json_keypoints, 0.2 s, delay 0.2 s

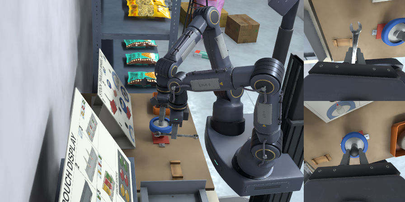R 392 -80 115, -1 0 -100, -35 -94 0, 26. L 382 82 136, 0 0 -100, -27 -96 0, 13. Camera 742 1247 1025, -19 -83 -52, -98 19 6
{"right": {"points": [392.8, -79.6, 234.9, 400.1, -58.7, 114.8, 384.3, -101.4, 115.0]}, "left": {"points": [382.0, 81.7, 256.1, 377.6, 66.4, 136.0, 386.4, 98.0, 136.1]}}

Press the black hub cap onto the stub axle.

{"right": {"points": [392.8, -81.1, 234.7, 395.9, -71.4, 114.7, 389.0, -90.1, 114.7]}, "left": {"points": [380.5, 108.2, 255.9, 380.5, 98.5, 135.9, 379.7, 118.5, 135.9]}}
